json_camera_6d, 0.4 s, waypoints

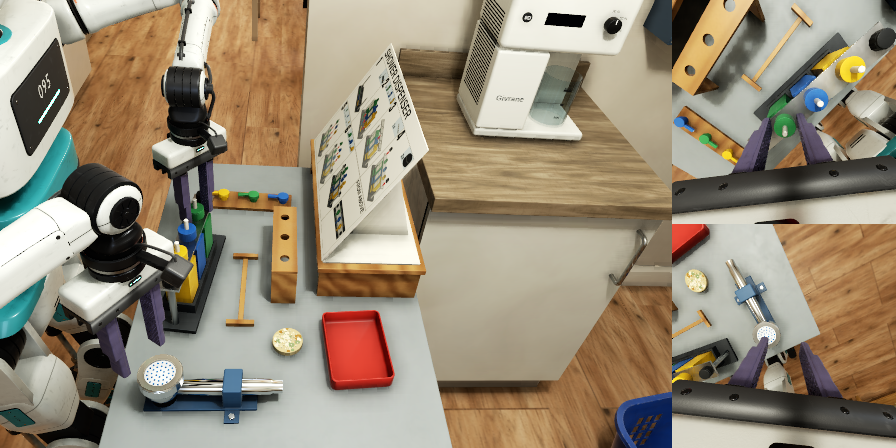R -264 169 722, -10 75 65, -52 52 -68, 50. L -268 -26 1036, -10 75 65, -61 47 -64, 41. Base. Camera 1638, 10 -75 -65
{"right": {"position": [-0.264, 0.169, 0.722], "rotation": [0.850, 0.403, -0.340, -0.518, 0.521, -0.678], "gripper": 0.050}, "left": {"position": [-0.268, -0.026, 1.036], "rotation": [0.785, 0.465, -0.409, -0.611, 0.473, -0.635], "gripper": 0.041}, "base": [0.000, 0.000, 0.000]}

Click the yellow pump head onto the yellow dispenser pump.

{"right": {"position": [-0.264, 0.169, 0.722], "rotation": [0.847, 0.406, -0.342, -0.522, 0.519, -0.677], "gripper": 0.050}, "left": {"position": [-0.264, -0.060, 1.012], "rotation": [0.785, 0.465, -0.411, -0.612, 0.474, -0.633], "gripper": 0.041}, "base": [0.000, 0.000, 0.000]}
